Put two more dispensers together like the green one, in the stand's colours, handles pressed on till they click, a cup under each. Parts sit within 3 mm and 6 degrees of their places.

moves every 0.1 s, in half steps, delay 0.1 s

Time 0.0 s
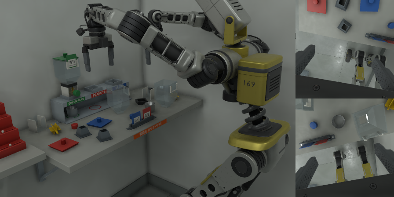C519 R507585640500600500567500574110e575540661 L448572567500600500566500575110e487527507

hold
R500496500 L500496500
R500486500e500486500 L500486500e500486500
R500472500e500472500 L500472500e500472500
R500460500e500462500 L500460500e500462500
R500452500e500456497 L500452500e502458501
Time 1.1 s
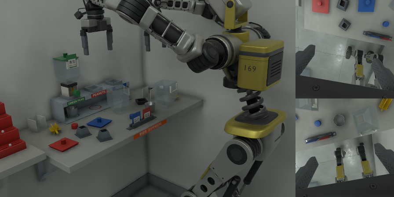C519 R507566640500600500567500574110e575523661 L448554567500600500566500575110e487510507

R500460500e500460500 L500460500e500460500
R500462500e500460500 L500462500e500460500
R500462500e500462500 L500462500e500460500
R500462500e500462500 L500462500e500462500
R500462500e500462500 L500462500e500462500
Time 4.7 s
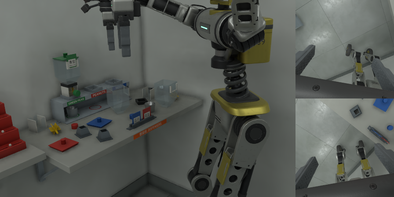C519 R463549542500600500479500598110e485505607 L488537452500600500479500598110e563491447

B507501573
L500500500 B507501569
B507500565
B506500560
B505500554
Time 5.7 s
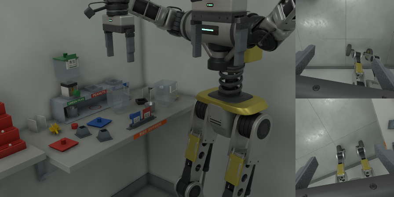C519 R477549493500600500440500580110e469505563 L538537422500600500439500579110e605491448

B502500516
R499500502 L497500500 B500500508
hold
hold
hold
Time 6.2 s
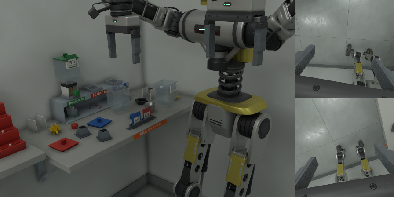C519 R479549489500600500437500577110e469505560 L543537420500600500436500577110e608491449

hold
hold
hold
hold
L507502495
L518502491498498499500
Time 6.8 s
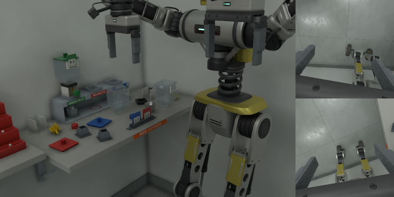C519 R479549489500600500437500577110e469505560 L543537420500600500436500577110e608491449

L530504486497496500500
L539508481497494500500
L550514477497494497500
L560516474497494497500
L567522475496492499500
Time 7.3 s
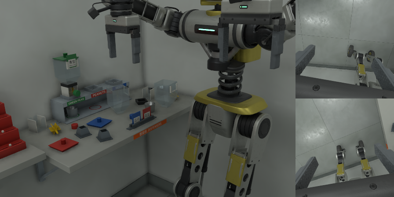C519 R479549489500600500437500577110e469505560 L553539415501600497433503574110e618496449

L572532476496492499500
L572540479497494497500
L570548485
L562556491498498499500
L552564496500500500500
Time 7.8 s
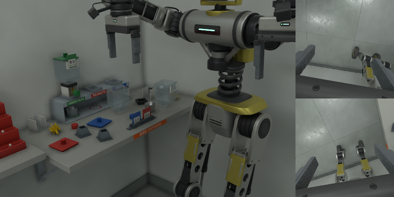C519 R479549489500600500437500577110e469505560 L573550410502600495429505570110e634511448

L539572503500504500500e543580502
L521576509499508502500e533586501
L500576516499510504500e520592498
L481574523498514506500e505600497
L459568531496520507500e487602494
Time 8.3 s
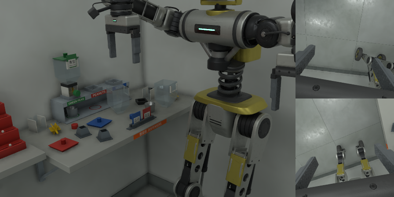C519 R479549489500600500437500577110e469504560 L578570412499600494434504575110e641536448

L439560536494522511500e474602494
L420544540489526514500e457594493
L407532547487528515500e444592493
L396516551486528517500e430582491
L389508556485524519500e420572493
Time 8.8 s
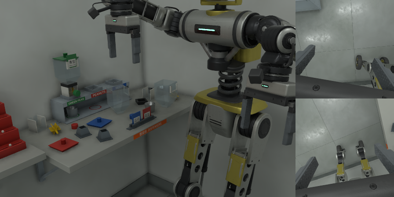C519 R479549489500600500437500577110e469505560 L558583423484598486453505588110e628562446

L388500560483520520500e414562497
L388502566482512522500e412554503
L396510570485500521500
L411520567489490520500
L430530559494484516500e446530515
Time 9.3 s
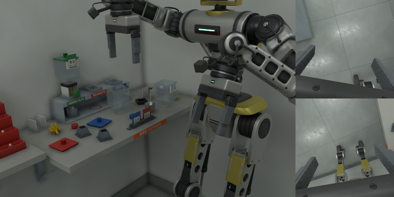C519 R479549489500600500437500577110e469505560 L528585441465590474460511591110e604577447

L447534552499480514500e463524513
L458536548501480514500e472522516
L466534544501482514500e479520516
L474528541503484513500e484518513
L481524536503486513500e488514511
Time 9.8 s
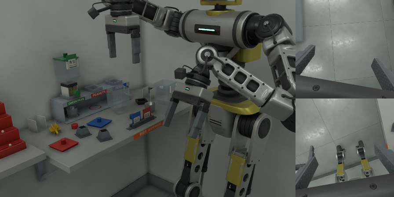C519 R479549489500600500437500577110e469504560 L515594455459584466443506582110e596582451

L484520529502490510500e490512510
L488514524502492507500e491508508
L493510515502494504500
L496504507
hold
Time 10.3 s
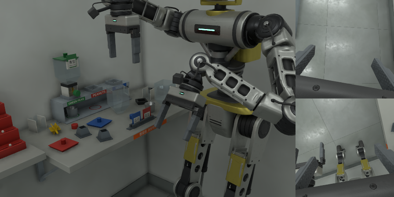C519 R479549489500600500437500577110e469504560 L511598461456582463436500577110e594585453

L500500500
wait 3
R503502497498502499500
R509504495497504495500
R516508490493506489500
R526512485491510485500
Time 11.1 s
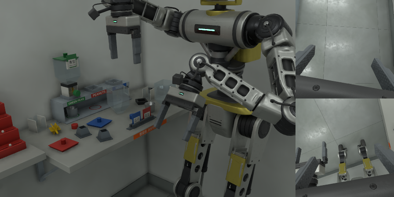C519 R481550488504600497439505579110e468506560 L511598461456582464437500577110e594585453

R534514481488514480500
R540514476486516476500e491514505
R549512473487520469500e491518505
R557508469485526462500e486524507
R562502468484532456500e483528512
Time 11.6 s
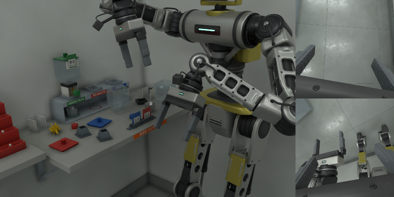C519 R493553481528594482459528587110e465511561 L511598461456582464437500577110e594585453

R565496468488536449500e483532512
R566486467490538443500e483536512
R563474464493542437500e482538516
R556462466499546429500e483540514
R548452467504548423500e483544517
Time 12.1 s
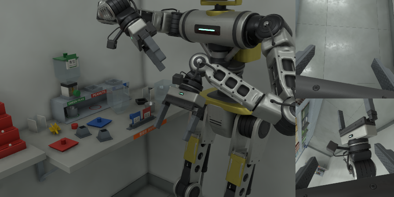C519 R511548472563565458516542589110e460520565 L511598461456582464437500577110e594585453

R537446468509550417500e483546520
R520440470514550411500
R500436472518550406500
R480438473522550401500
R459446477527548395500
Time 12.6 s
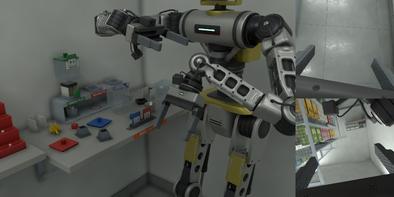C519 R515532464569514429572486568110e456533571 L511598461456582464437500577110e594585453

R438458480529546392500
R422476485531544391500
R411496491530542388500
R402516499530542388500
R399538510532542389500e502544533
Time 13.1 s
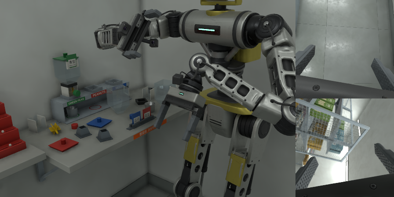C519 R493527461528484405531408525110e455547580 L511598461456582464437500577110e594585453

R401558519531542391500e502538535
R406576529528544394500e504538537
R416592539527544398500e507538532
R431600549525546404500e507534532
R444604558523548410500e507532532
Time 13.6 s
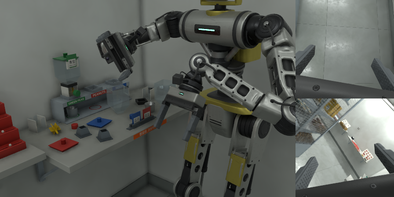C519 R469549470480508402440420506110e456557590 L511598461456582464437500577110e594585453

R455604564520548416500e508528528
R466602570520548423500e510526526
R479596573519550433500e509524520
R487588575518550440500e509520518
R493580577516548446500e509518520
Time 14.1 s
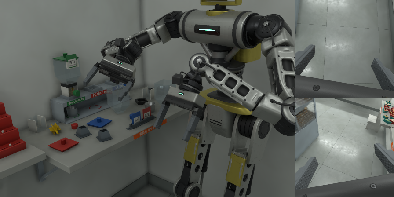C519 R461576489458548423410473533110e459565598 L511598461456582464437500577110e594585453

R499572577517546454500e509516518
R504562573516542462500
R506552568514538467500
R509544562514534473500
R509536554512530479500
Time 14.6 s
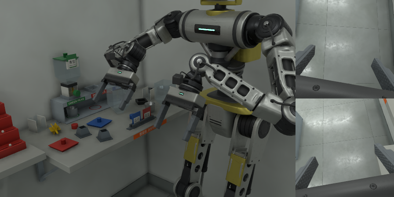C519 R462593509455573450424497565110e461569602 L511598461456582464437500577110e594585453

R510528547511526483500
R508522540509520486500
R506514528506514492500
R503510518504510495500
R501504508503504497500
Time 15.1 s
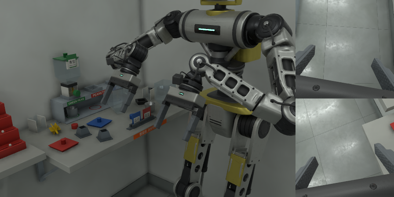C519 R464598519455581463436500577110e463571604 L511598461456582464437500577110e594585453

R500500503
hold
hold
B502500497
B508500487
B516500472
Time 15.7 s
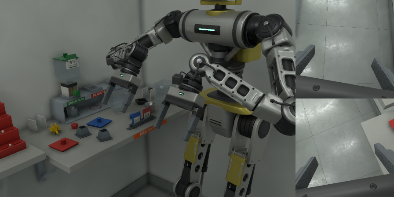C519 R463598520455582464437500578110e462571605 L510598461456582464437500578110e591585452

R497502500500502500500 L497502500 B525499458
R496502502 B533498446
L496500502 B539498437
B541498432
B542497430
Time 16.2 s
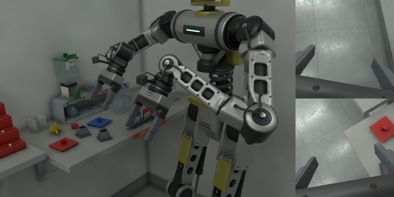C519 R443598532449582473454500589110e459571617 L478598466450582473453500588110e552585440

B541497432
B537498438
B531498447
B525499458
L503500500 B517499472
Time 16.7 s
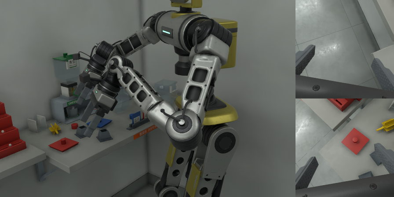C519 R423598552444582486476500597110e459571631 L442598480445582486475500597110e510585437

R501500498 B507500487
R503498497 L503498497 B501500495
B500500490
L500500500 B502500480
R497502503 B505500470
